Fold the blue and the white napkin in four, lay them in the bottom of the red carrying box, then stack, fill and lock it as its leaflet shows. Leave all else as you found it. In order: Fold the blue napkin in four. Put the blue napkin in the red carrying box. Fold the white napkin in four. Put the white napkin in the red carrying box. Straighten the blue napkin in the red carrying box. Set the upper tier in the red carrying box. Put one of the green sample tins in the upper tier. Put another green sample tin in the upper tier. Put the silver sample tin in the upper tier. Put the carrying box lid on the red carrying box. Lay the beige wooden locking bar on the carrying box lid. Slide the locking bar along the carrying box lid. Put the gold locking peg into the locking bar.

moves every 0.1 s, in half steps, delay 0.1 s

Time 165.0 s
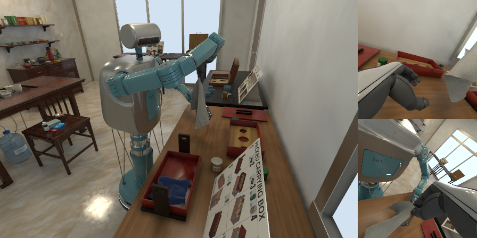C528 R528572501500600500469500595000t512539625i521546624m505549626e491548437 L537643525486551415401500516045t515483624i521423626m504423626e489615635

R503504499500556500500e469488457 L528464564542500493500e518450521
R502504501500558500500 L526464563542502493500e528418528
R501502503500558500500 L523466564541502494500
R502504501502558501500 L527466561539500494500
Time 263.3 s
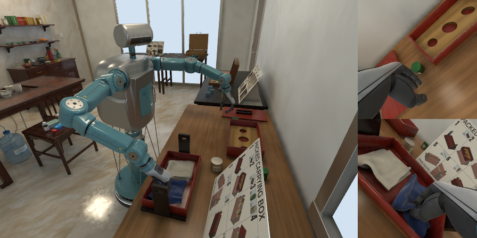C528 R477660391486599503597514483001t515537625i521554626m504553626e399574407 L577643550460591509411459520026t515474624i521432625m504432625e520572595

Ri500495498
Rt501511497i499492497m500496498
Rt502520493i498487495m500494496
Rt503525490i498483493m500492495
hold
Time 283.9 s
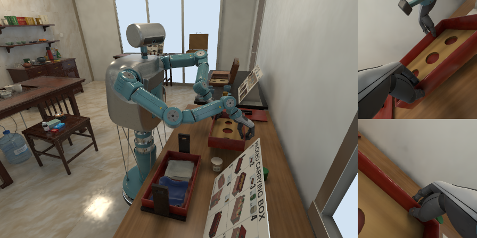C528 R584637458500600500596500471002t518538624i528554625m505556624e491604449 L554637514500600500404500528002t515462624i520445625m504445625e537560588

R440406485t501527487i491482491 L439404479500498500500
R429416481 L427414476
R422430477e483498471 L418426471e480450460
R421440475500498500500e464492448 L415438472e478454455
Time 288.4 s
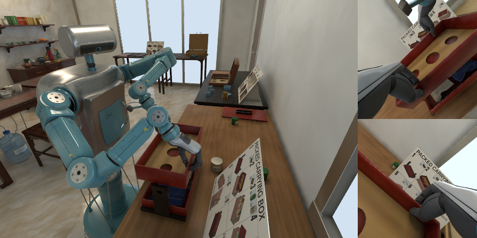C528 R508617379500600500596500472002t517539624i519555625m504556624e427605359 L478617435500600500404500528002t515462624i520445625m504445625e482544505

R500546500t501526488i501483492 L499546502
R498556499 L500556500e504532484
R498562499 L500564500e503536481
R500562500 L500562500e502534483
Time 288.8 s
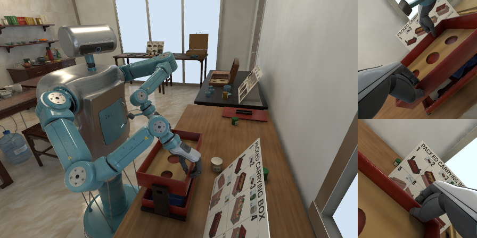C528 R508627379500600500596500472002t517538624i521555625m504556624e424609359 L478627435500600500404500528002t515462624i520445625m504444625e483550502

R500558500 L499556502
R499540502 L499540502
R499526502 L499526502
R500516500 L500516500
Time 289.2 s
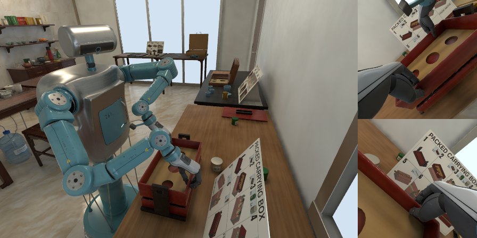C528 R508639379500600500596500472002t517538624i522555625m504556624e420614361 L477639435500600500404500528002t515462624i520445625m504444625e484557499

R500514500 L500514500e504522502
R500512500 L500512500e504528505
R500510500 L500512500e504526505
R498506499 Le503516504
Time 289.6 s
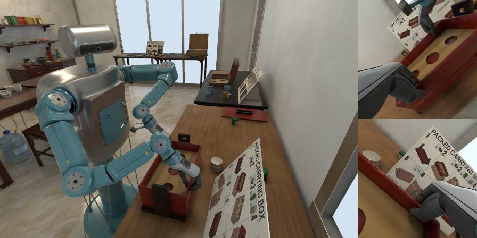C528 R508642379500600500596500472002t517538624i522555625m504556624e419615361 L477642435500600500404500528002t515462624i520445625m504445625e485562500

hold
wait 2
R500502500t499514495i498491496m501496498 L500500500t502487495i500508497m500505498
Rt500501500i500499500m500499500 Lt499500500i500501500m500501500
Rt500499500i500501500m500501500 Lt500501500i500499500m500499500
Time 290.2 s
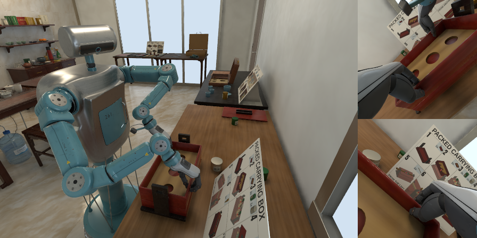C528 R508643379500600500596500472002t517538624i522555625m504556624e419616361 L478643435500600500404500528003t515462624i520445625m504444626e485564500

Rt500499500i501502500m500502500 Lt500501500i500498500m500498500
Rt500499500i500502500m500503500 Lt500501500i500498500m500497500
Rt500498499i500503500m500503500 Lt500502500i500497500m500497500
Rt499491499i500508500m500508500 Lt500508500i500492500m500491500
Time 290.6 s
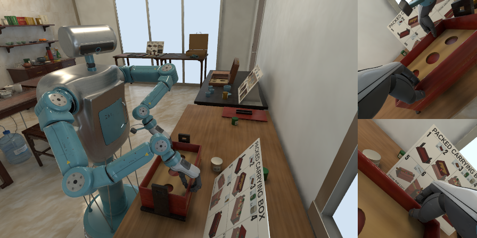C528 R508643379500600500596500472007t517536625i522558625m504558625e419616361 L477643435500600500404500528008t515465624i520443625m504442626e485564500

Rt499488500i500512500m500511500 Lt500512500i500488500m500488500
Rt499490500 Lt500509500i501490500
Rt499495500i499505500
Rt499498500
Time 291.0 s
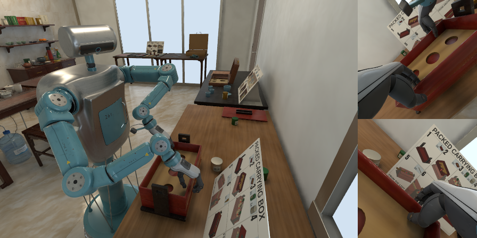C528 R508643379500600500596500472028t516525624i522569625m504569625e419616361 L478643435500600500404500528029t515475624i520432625m504431626e485564500

hold
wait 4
R500492500 L500490500
R500480500 L500474500
R500464500 L500450500
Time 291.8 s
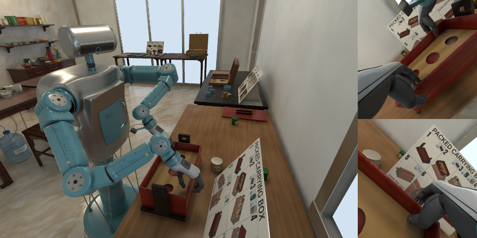C528 R508643379500600500596500472032t515523624i521570625m504570625e419616361 L478642435500600500404500528032t515476624i521430625m504429626e485564500

R500450500 L500430500e498452512
R500440500 L500420500e495444513
R500440500 L500418500
R500450500 L500428500
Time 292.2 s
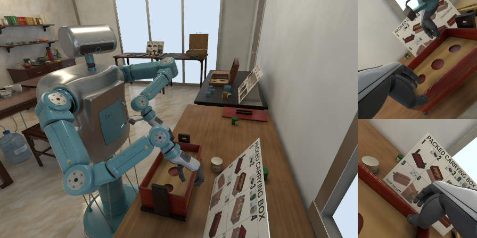C528 R508633379500600500596500472032t515523624i521570625m504570625e422612360 L477629435500600500404500528032t515476624i521430625m504429626e485555503

R500462500 L500446500502500501500
R500476500 L500468500
L500486500
hold
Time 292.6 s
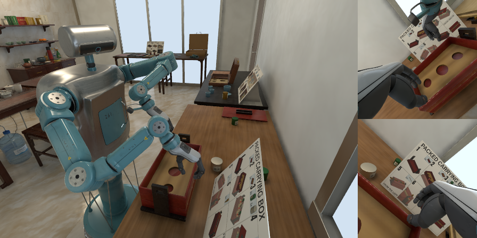C528 R508625379500600500596500472032t515523624i521570625m504570625e424609360 L477617435500600500404500528032t515476624i521430625m504429626e484548505

hold
hold
B501502500
B506509500
B512519500
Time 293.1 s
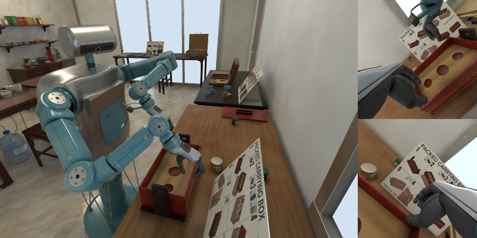C528 R508625379500600500596500472032t515523624i521570625m504570625e425609360 L478617435500600501404500528032t515476624i521430625m504429626e484548506

B518529499
B522537499
L502500501 B527544499
B530549499
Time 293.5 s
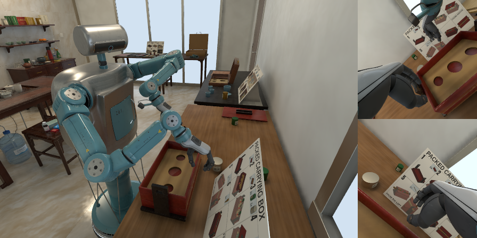C528 R520625390500600500596500472032t515523624i521570625m504570625e434609369 L489617446500600501404500528032t515476624i521430625m504429626e494548515

B532553499
B533554499
B533554499
B532552499
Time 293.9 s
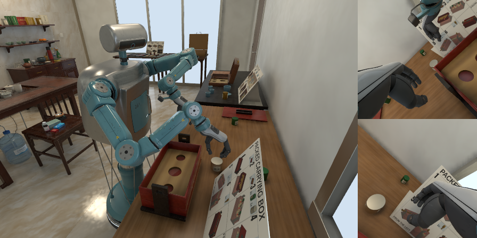C528 R540625409500600500596500471032t515523624i521570625m504570625e454609388 L510617465500600500404500528032t515476624i521430625m504429626e514548533

B530549499
B527543499
B523536500
B517528500
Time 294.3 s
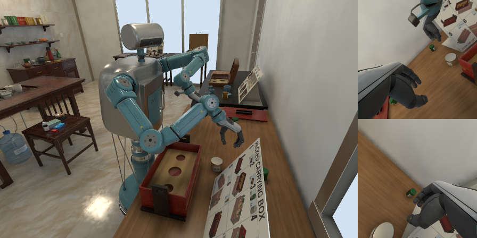C528 R558625425500600500596500471032t515523624i521570625m504570625e472609405 L528617482500600500404499528032t515476624i521430625m504429626e533548550

B511519499
B506510499
hold
hold
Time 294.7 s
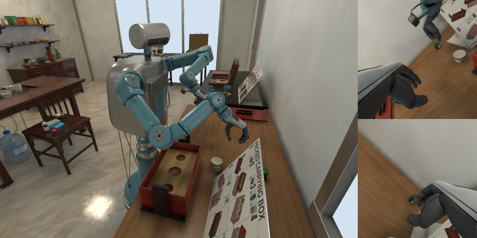C528 R564625431500600500596500471032t515523624i521570625m504570625e480609412 L534617487500600500404500529032t515476624i521430625m504429626e541548558

hold
hold
hold
hold
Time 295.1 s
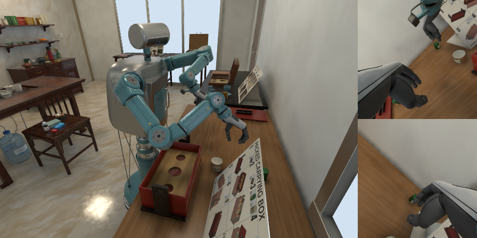C528 R563625431500600500596500471032t515523624i521570625m504570625e480609412 L533617487500600500404500529032t515476624i521430625m504429626e540548557

hold
R517512489499504497500t500496500i500505500m500504500
R536524474498508495500t500491500i500510500m500510500
R554536461496512491500t500486500i500515500m500514500
R568544452495516488500t500483500i500516500m500517500
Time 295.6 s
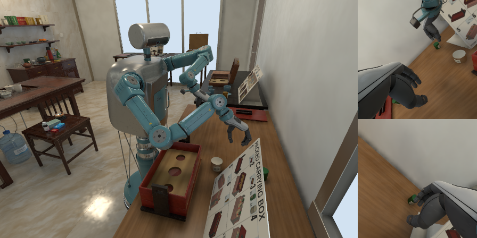C528 R567627428501600499595498468040t515519624i521575625m504575625e480609413 L534617487500600501404500529032t515476624i521430625m504429626e541548557

R575550447495518488500
R576552445494518486500i500506500
R576552445494518486500
R569550450493516487500
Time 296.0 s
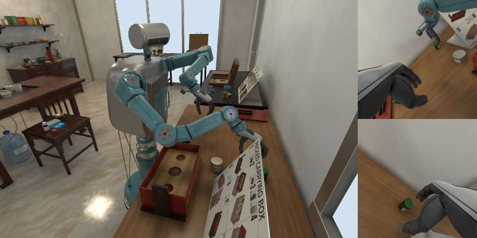C528 R582637417509599495590490457072t515503624i521590625m504591625e486609418 L534617487500600501404500529032t515476624i521430625m504429626e541548557

R550546465496512491500
R527540483497506494500
R511524492
hold
